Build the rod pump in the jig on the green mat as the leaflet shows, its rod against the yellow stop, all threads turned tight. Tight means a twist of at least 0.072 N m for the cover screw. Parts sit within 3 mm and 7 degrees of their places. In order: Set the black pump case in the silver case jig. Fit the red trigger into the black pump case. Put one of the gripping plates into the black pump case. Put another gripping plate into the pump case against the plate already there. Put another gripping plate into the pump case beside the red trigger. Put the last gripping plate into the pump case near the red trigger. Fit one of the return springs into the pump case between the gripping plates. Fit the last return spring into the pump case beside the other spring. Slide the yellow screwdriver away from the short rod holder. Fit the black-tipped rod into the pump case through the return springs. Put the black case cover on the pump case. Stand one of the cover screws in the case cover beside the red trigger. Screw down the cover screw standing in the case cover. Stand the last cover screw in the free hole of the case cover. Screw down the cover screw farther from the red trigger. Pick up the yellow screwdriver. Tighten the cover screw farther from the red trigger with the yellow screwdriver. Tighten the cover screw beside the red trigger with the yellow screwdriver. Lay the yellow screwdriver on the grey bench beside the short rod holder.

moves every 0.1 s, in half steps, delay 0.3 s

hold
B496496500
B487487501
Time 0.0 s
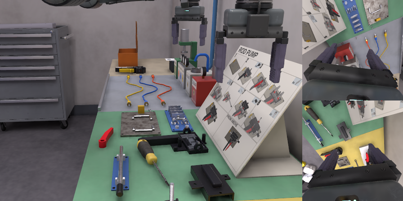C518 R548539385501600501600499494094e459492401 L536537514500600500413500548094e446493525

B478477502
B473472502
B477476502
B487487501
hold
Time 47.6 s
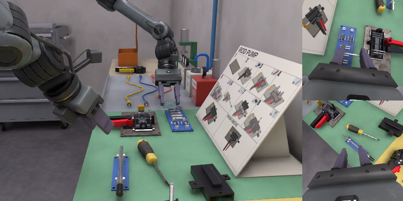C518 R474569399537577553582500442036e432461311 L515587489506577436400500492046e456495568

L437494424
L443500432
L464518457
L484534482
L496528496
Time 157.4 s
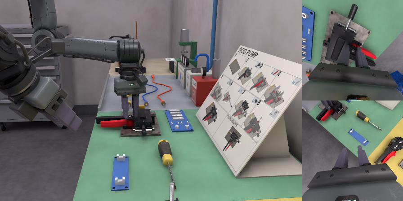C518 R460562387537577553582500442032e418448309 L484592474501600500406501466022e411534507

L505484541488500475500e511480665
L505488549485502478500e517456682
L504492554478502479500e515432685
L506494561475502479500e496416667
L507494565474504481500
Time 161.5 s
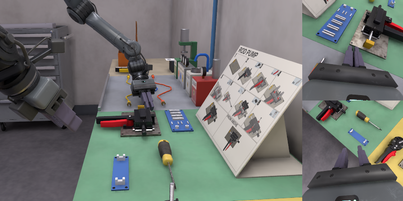C518 R460562387537577553582500442032e418448309 L500600515526561426406500467008e425507577

L500486500
hold
hold
L500500500
hold
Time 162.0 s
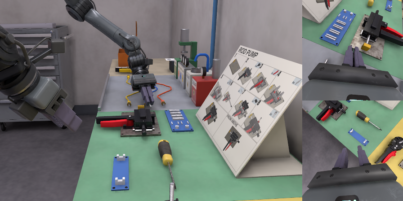C518 R460562387537577553582500442032e418448309 L501594516526561426406500467008e423504580

hold
L508486483519482509500
L515472467537464519500
L513468463540456524500
L513474466537456527500
L513480466538458530500
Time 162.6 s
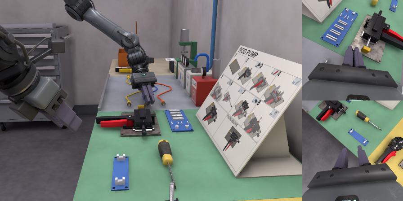C518 R460562387537577553582500442032e418448309 L502591512531573439411499454008e421503581

L510486466535458533500
L508488463532458536500
L508488463529458539500
L506488467524464536500e609508408
L503488467518470534500e617466435
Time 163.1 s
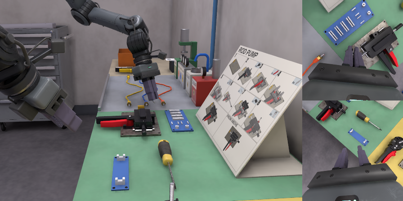C518 R460562387537577553582500442032e418448309 L504586502523595479437497422008e435510569

L499490469515470534500e630422453
L501488470514466538500e634398446
L502486466512462542500e617400426
L500490462510458545500e594420404
L499496458507458548500e568442388
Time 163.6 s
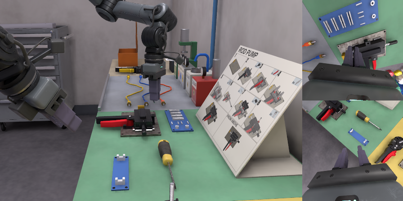C518 R460562387537577553582500442032e418448309 L505583492494600499466497406008e468498550

L502504458503462544500e544464381
L502510460499468535500e525484381
L502520474499478521500e509498404
L501532490499490510500e498506432
L501528499e493506461
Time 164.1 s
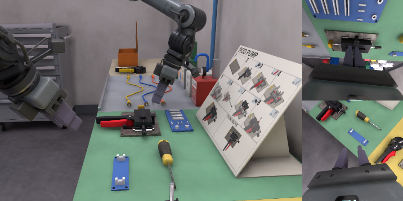C518 R460562387537577553582500442032e418448309 L505582481456589495503496400008e484484520

L503514500
L503506500
hold
hold
hold
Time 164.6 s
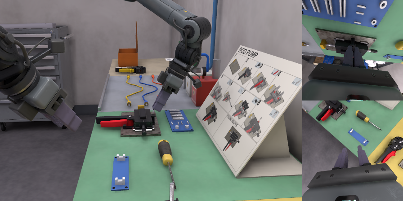C518 R460562387537577553582500442032e418448309 L506588480452587493508496400008e483486508

hold
L497504500e503492508
L497508500
L499508501
L499508499
L499508499e499498501
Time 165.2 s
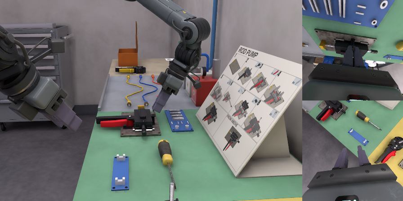C518 R460562387537577553582500442032e418448309 L505589480452587493508496400008e483485509

L500506500e501494501
hold
hold
hold
L500504500
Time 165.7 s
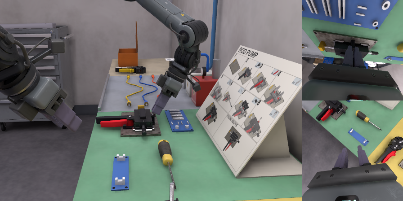C518 R460562387537577553582500442032e418448309 L505590480452587493508496400008e483485508

L500508500
L500508500
L500508500
hold
hold
hold
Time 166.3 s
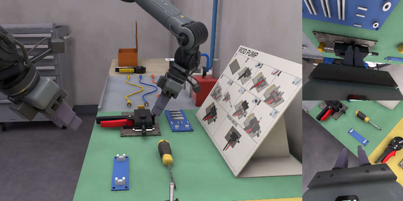C518 R460562387537577553582500442032e418448309 L505592480452587493508496400008e482486506

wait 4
L497502500500500500510
L497502500500500500507
hold
hold
hold
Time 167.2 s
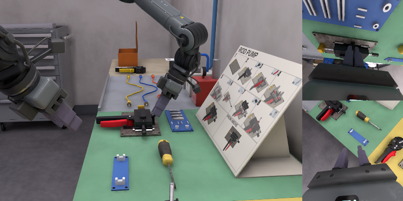C518 R460562387537577553582500442032e418448309 L505592480452588493508496400008e482486506

L499502501
L496502502501500493500
L494500500504500482500
L496498502505498474500e500492602
L494496500506498464500
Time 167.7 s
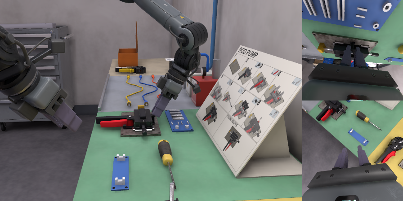C518 R460562387537577553582500442032e418448309 L505592480453588493508497400015e483486510

L494496497506500456500
L494496497506500453500
L494500497506498459500
L496500499506468473500
L499500499503426489500
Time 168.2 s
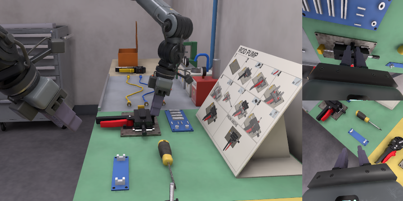C518 R460562387537577553582500442032e418448309 L504591480483599498507499400015e482483535

L500500500500402497500
L499502501499398501500
L500502500499398501500
L501500501501396501500
L500500500501396501500
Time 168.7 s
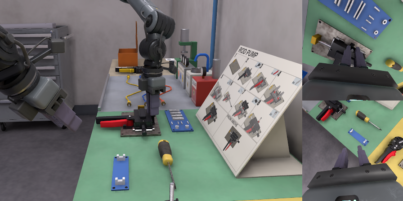C518 R460562387537577553582500442032e418448309 L503591480501600500560499420015e477489541

L499500499500398500500
L500500500500398500500e484520502
L500500500500398500500
L501500499500398500500
L499502499500398500500e487520499
